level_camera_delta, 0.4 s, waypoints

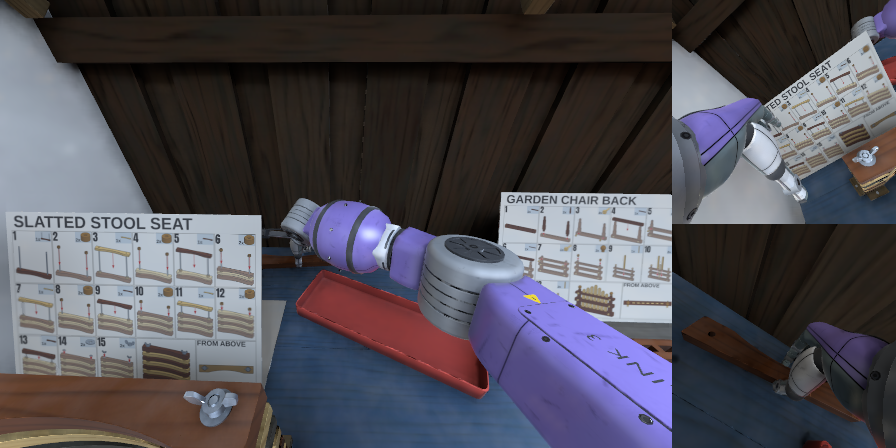R -103 429 477, -10 99 0, -4 0 100, 11, tips 15 28 124, 15 65 125, 7 44 67, -10 41 59. L -426 146 124, 0 100 0, -3 0 -100, 72, tips 15 12 123, 15 -106 124, 6 -44 74, -10 -40 66. Base. Head 2 33. Camera 1288, 0 55 84, 100 0 0

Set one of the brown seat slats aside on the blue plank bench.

R514450499500500500489t504528490i505473489m500500496r500502497 L500500500500500500499t500500500i500500500m500500500r500500500 B500500500
